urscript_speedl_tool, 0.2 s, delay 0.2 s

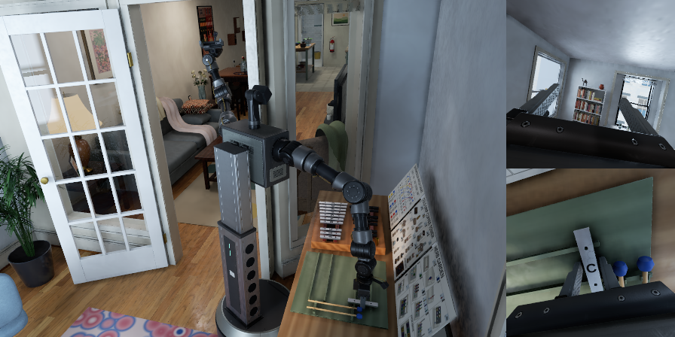R 411 1218 1217, 0 100 0, -29 0 -96, 32. L -265 160 2264, -2 -33 -94, -100 3 1, 110. Base. Camera 1241, -3 40 91, 100 6 0

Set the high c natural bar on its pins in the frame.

speedl(in_tool([0.000, 0.000, 0.000, 0.00, 0.00, 0.00]), a=5) # right
rq_move(227) # right
speedl(in_tool([0.000, 0.000, 0.000, 0.00, 0.00, 0.00]), a=5) # left
rq_move(0) # left
set_base([0.000, 0.000, 0.00])
